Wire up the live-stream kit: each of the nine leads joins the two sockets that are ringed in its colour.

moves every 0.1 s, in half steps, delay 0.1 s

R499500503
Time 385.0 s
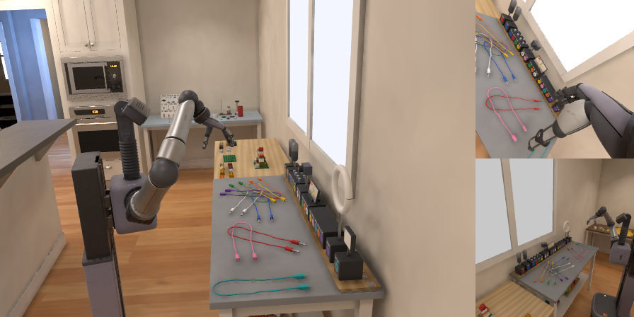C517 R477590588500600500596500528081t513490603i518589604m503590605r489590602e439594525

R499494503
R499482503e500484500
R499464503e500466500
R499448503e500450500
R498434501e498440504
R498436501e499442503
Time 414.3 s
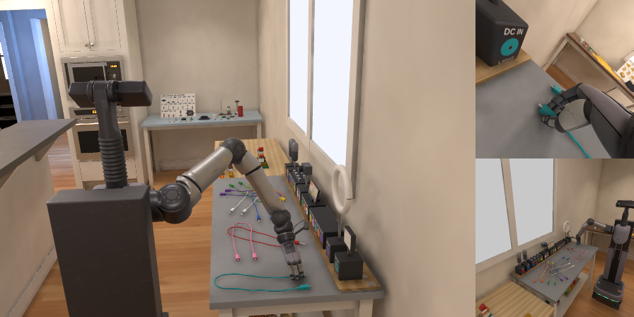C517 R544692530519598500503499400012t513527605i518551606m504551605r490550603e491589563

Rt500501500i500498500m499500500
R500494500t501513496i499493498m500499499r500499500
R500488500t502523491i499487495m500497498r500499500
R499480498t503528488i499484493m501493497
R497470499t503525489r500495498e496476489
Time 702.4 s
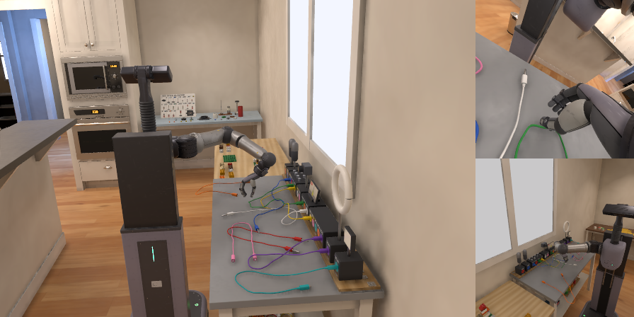C517 R503678676493598482407500537021t513522605i518556605m503556605r490556602e483615730

R436506448500578500500
R439506448500576500500
R444504454500568500500
R453502461500558500500
R464502471500544500500
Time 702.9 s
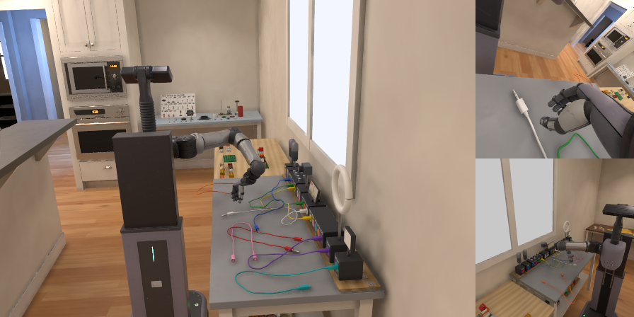C517 R490680665485598488440500580021t513522605i518556605m503556605r490556602e493614718

R473500479500532500500
R482500485500520500500
R489500493500512500500
R492500495
hold
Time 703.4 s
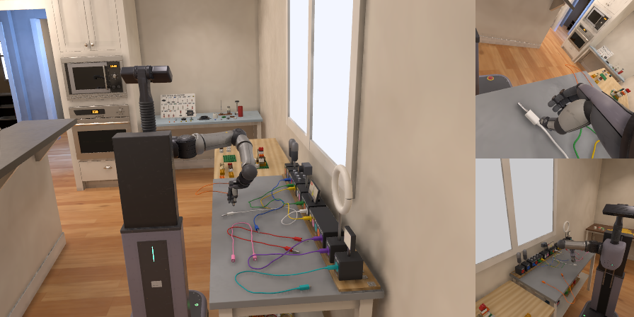C517 R486680661483598492456500590021t513522605i518556605m503556605r490556602e496614714

R497498499500502500500
hold
hold
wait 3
R498500504
hold
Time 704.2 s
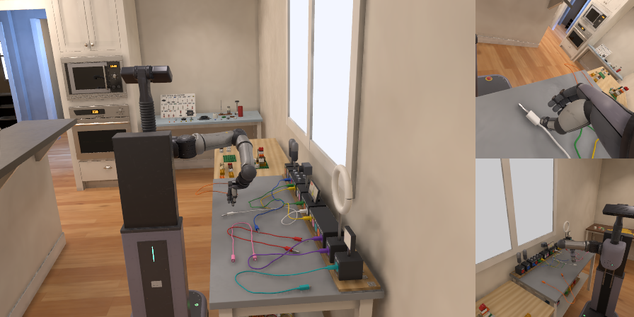C517 R486680661482598492458500591021t513522605i518556605m503556605r490556602e496614713

hold
hold
R497502499
R492522495499504498500
R487544494499510498500
R486556492
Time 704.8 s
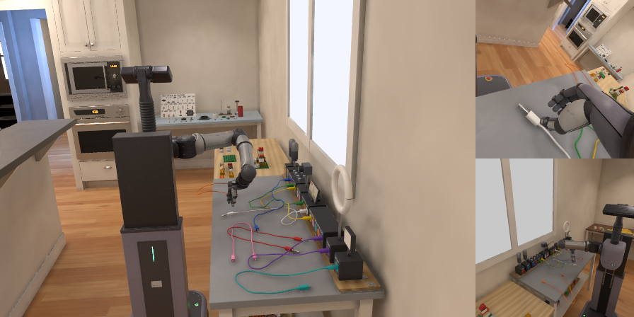C517 R485682661483598492458500591021t513522605i518556605m503556605r490556602e497615712

R490556495500508500500
R493544497
R496532500
hold
hold
